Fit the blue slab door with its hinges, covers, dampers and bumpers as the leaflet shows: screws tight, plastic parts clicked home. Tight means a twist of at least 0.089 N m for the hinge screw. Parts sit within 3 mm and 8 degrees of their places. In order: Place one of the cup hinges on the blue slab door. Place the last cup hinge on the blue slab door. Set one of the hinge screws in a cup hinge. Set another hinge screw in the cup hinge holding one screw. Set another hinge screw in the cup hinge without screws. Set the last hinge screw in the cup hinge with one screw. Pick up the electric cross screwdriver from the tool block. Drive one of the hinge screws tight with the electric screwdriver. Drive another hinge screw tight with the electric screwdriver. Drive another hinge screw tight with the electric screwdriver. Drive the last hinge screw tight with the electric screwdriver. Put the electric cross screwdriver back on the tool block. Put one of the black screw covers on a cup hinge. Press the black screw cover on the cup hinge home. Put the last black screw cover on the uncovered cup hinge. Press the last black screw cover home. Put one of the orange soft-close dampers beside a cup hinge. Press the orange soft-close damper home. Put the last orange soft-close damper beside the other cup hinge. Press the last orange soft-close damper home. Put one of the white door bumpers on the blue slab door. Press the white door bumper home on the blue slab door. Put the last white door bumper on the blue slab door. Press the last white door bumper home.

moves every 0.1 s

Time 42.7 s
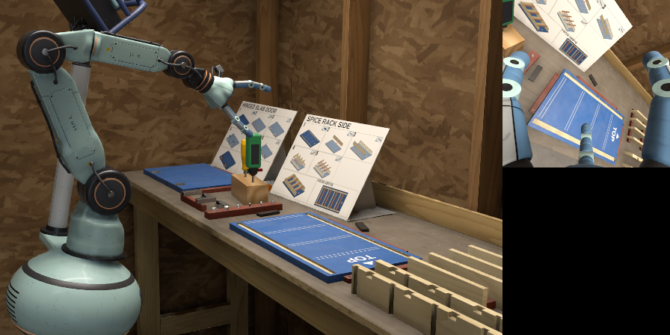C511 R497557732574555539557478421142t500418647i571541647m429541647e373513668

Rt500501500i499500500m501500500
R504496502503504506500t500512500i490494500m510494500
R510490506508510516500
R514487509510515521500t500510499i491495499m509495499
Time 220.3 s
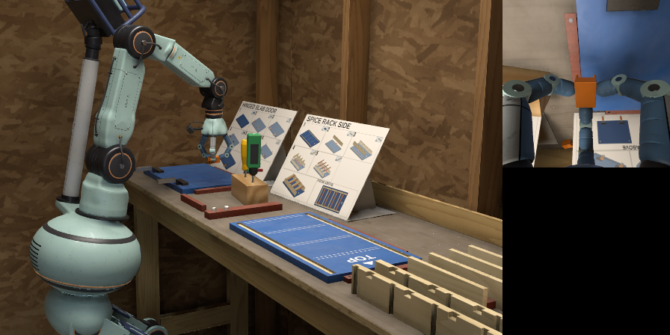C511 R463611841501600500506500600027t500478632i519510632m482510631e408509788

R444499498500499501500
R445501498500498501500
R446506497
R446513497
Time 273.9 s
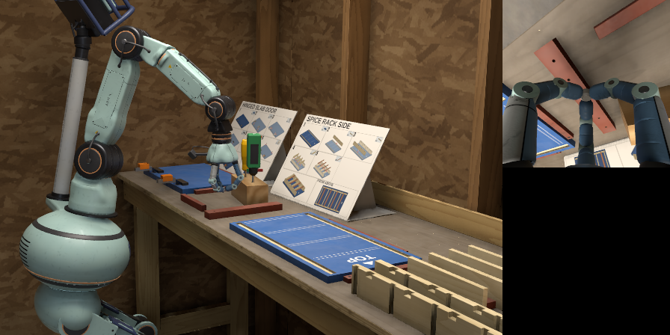C511 R476619766503600499553499585011t500487632i511507632m489507632e404510791

R487483548501503495500t500503498i496497497
R487491552502504494500i495496497m504498497
R488495554503504494500
R489498554503503493500
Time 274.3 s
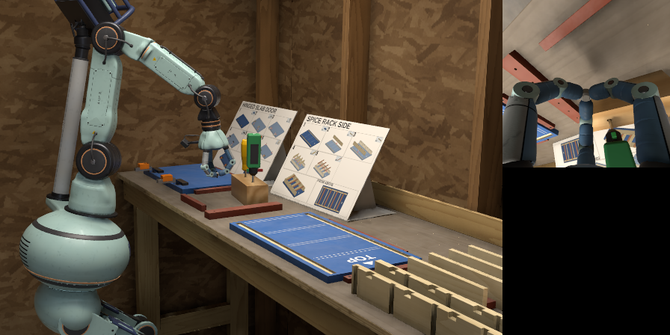C511 R470613788512599500558493581010t500487632i511506632m489506631e388507794

R490500553504503493500i496497497
R490500554506503494500
R490500554507503495500
R491500554507503496500
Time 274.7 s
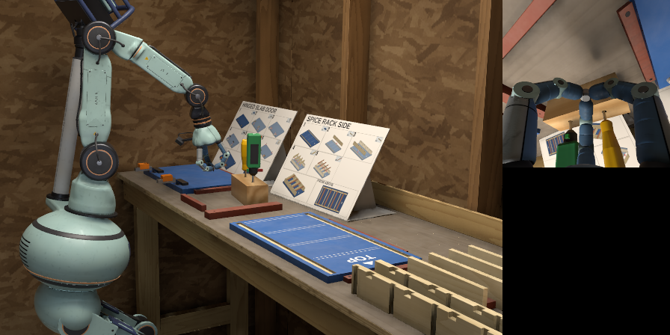C511 R466613811522598505560483578010t500487632i511506632m489506631e380506790

R492500554508503498500
R492500555508503499500
R491500556507503501500
R492500556506503502500
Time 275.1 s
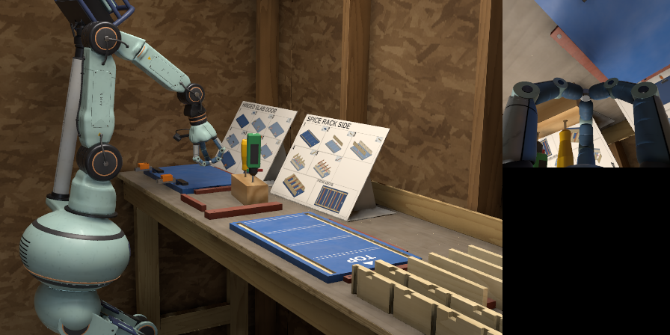C511 R462612835524596513564474573010t500487632i511506632m489506631e384506787

R492501555505503503500
R492500554505503503500
R492500554504503504500
R493500555502502505500
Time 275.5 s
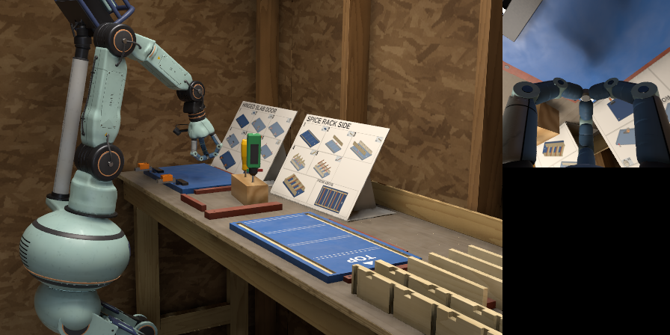C511 R458612859520596517568473568010t500487632i511506632m489506631e394508793

R493501556500503506500
R492501557499503507500i496496497m503498499
R492500556498503507500
R493500554497503506500
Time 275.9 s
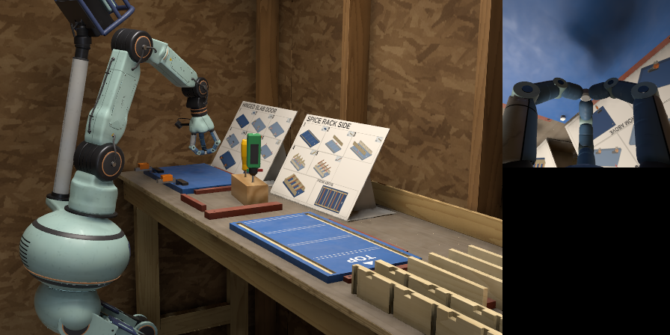C511 R455612883512598514574482565010t500487632i511506632m489506632e405513808

R493500553497503506500
R492501555496503506500
R491503555495502505500
R491506555495501504500
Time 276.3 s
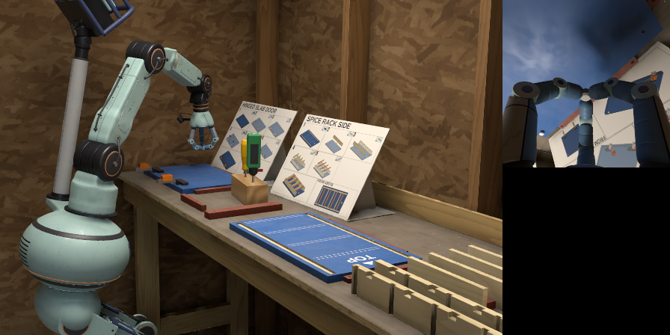C511 R451612907504600506578493563010t500486632i511506632m489506632e412523829

R492512552497500503500
R493520549498500502500
R493529544498500501500
R494533538
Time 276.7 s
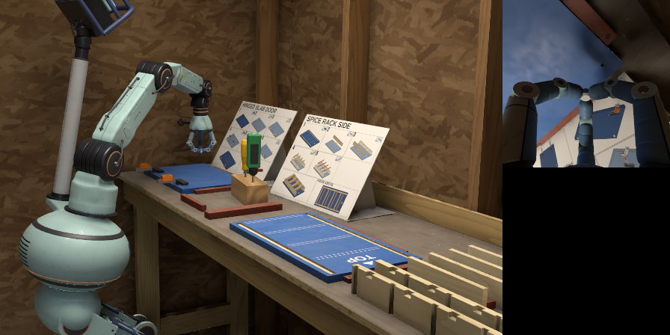C511 R447621928500600500578500563010t500486632i511506632m489506632e415541849

R497522522500500500500
hold
R500499500m503497498
hold
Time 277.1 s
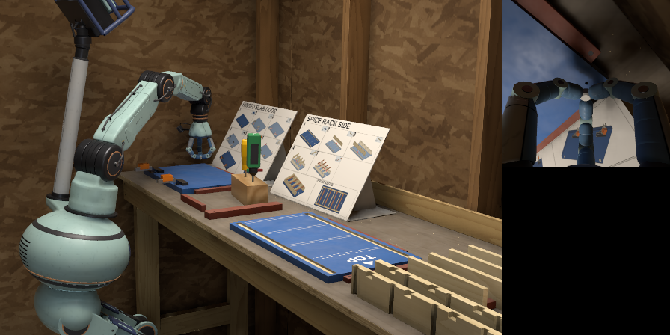C511 R446627934500600500578500563010t500486632i511506632m489506632e415548854

R501502500
R502508500t500502499i497498498m501499499
R502514500500500499500
R501515500
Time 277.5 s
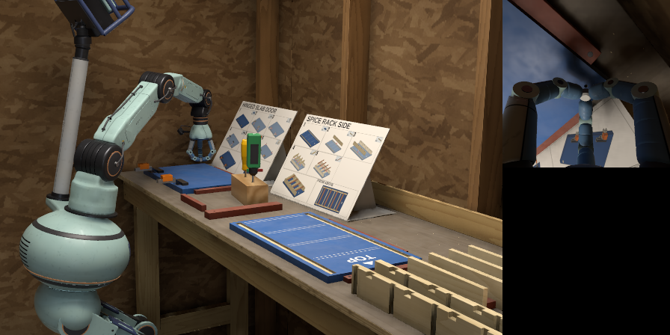C511 R447630934501600500578500563011t500486632i511506632m488506632e415549855

R501511500
R501506500
R500502500
hold
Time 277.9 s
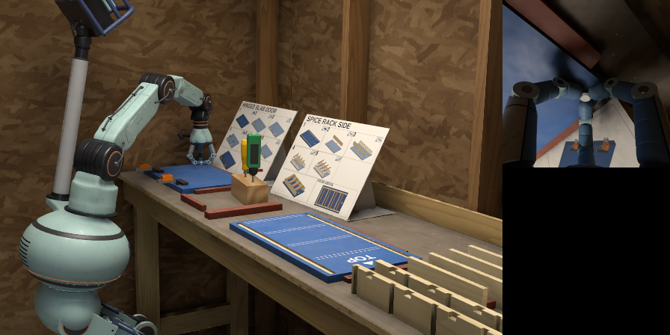C511 R447633934501600500578499563011t500486632i511506632m488506632e416549855

hold
Ri498498498
Rt500501500i499499500m501500500
Rt500499500i501501500m499501500
Rt500497500i503502500m497502500
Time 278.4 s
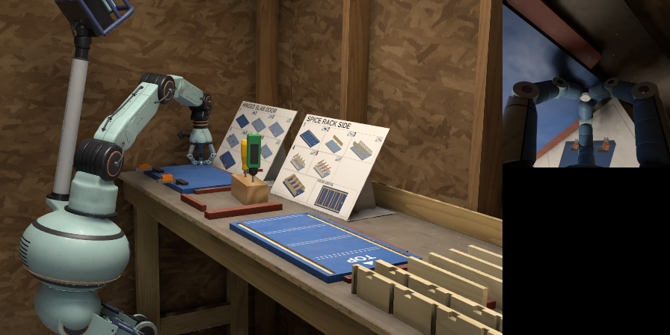C511 R447633934501600500578499563012t500486632i511507632m488506632e416549855

Rt500495500i504502500m496502500
hold
Rt500498500i503501500
Ri502501500m499501500
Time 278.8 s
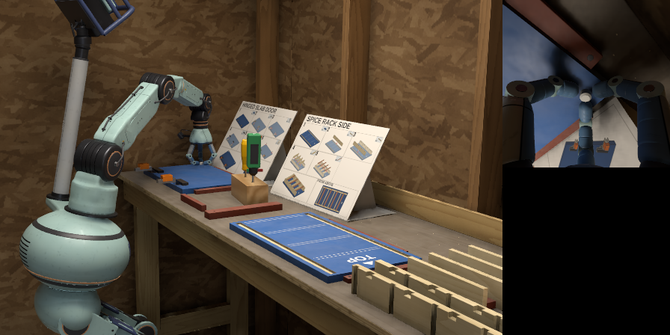C511 R447633934501600500578499563020t500481632i515509632m484508632e416549855

R500499500
R500492500
R500485499501500501500
R501489491
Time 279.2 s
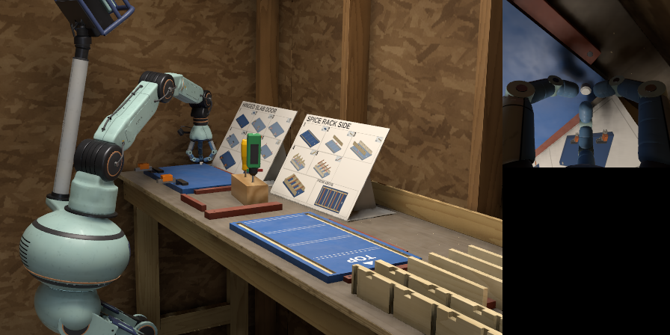C511 R447629933500600501578499563022t500481632i516509632m484509632e415548854

R502496484
R501502488
R501506496
R500511500
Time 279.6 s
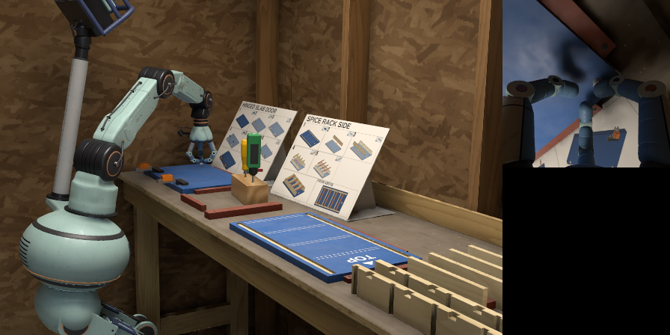C511 R447631930500600501578499563021t500481632i516509632m484509632e416544851

R500513500
R500516499
R500520500i504502505
R500518499i505503508
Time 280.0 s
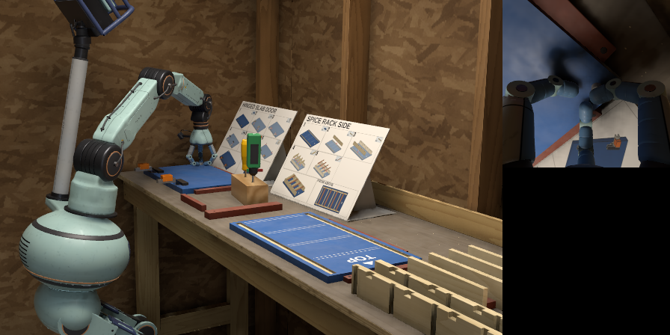C511 R447633930501600503578498563018t500481632i512507623m484509632e416545851

Ri507505512m500501501
Ri509505514
Ri510506515
R500513498t500498501i513508517m498501500
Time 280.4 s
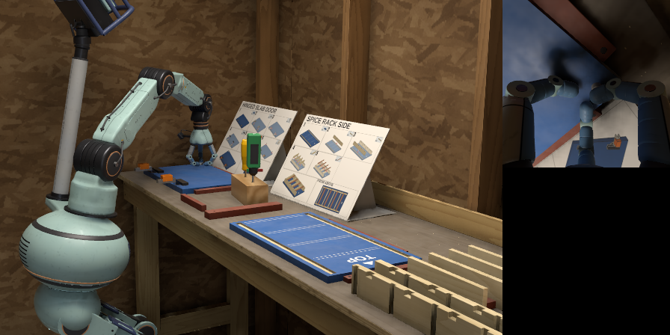C511 R447633930500600503578498563019t500481632i512507625m484510633e416545851

R500504498t500498500i515509517
R500495498i516510517
R500492500i516510514
R499493503i515510510
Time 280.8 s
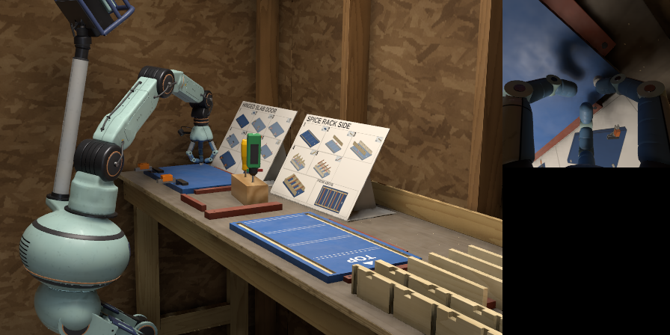C511 R447629929500600501578499563028t500479632i521512639m482510633e416544850

R499497510i511507505
R498501516i503502499
R499503512i492495493
R499505504i490494492
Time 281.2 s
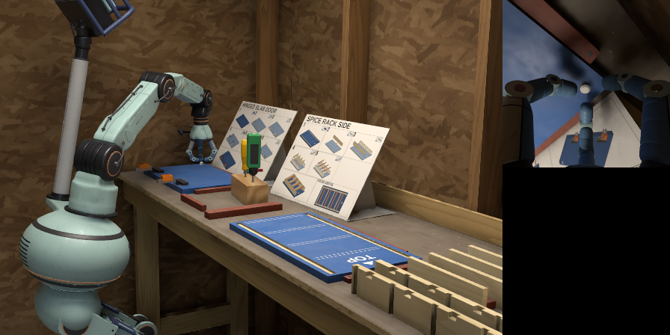C511 R447630934500600500578500563030t500479632i524514638m482510633e416548854

R500508500i492495494
R500510500i496497496
R500507500
R500503500
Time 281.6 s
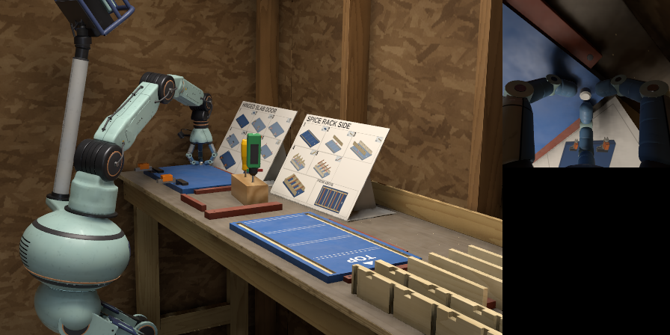C511 R447633934500600500578500563026t500479632i518510633m482510633e416549855

hold
Rt500505500i496498500m504497500
Rt500510500
Rt500506500i496498500m505497500
Rt500503500i496498500m505498500
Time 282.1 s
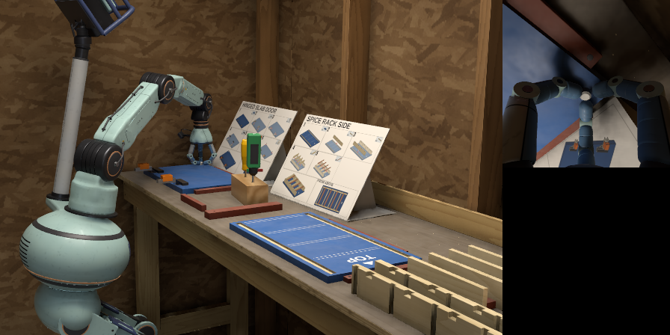C511 R447633934500600501578500563016t500486633i515508633m486508633e416549855

Rt500497500i496498500m505498500
Rt500499500i499500500m501500500
Rt500502499i498499498m502499498
Rt500504498m502499497
Rt500502499m502499498
